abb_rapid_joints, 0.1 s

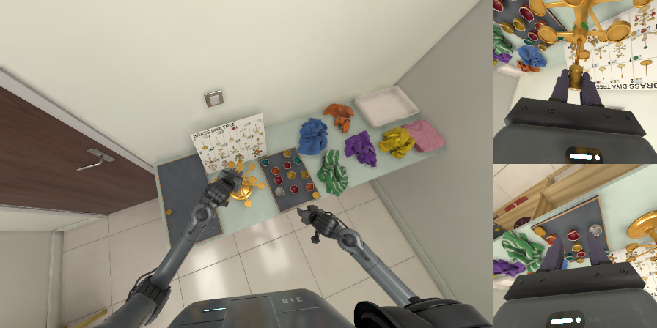R joints -37 39 -11 117 -17 -52 52, 266 -300 190, 35 1 -94, 0 100 1, 46. L joints -3 12 -35 110 -4 -59 14, 455 12 313, 58 -33 -74, 50 87 0, 25. Torso joints 726. Base. Head -6 69. Camera 216 -6 1033, 36 -4 -93, -10 -99 0
T_ROB_R: MoveAbsJ [-36.9,38.5,-10.7,117.5,-16.8,-51.6,52.1], vmax, fine, tool0;
T_ROB_R: g_MoveTo 45.7;
T_ROB_L: MoveAbsJ [-2.8,12.4,-35.0,110.2,-3.9,-58.8,13.6], vmax, fine, tool0;
T_ROB_L: g_MoveTo 25.1;
Set_torso [725.6];
Set_base [0.0,0.0,0.0];
Set_head [-5.8,68.7];

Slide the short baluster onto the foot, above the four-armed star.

T_ROB_L: MoveAbsJ [-3.0,12.6,-35.3,110.1,-3.5,-58.5,13.5], vmax, fine, tool0;
T_ROB_L: g_MoveTo 0.0;
Set_base [0.0,0.1,0.0];
Set_head [-5.6,68.7];
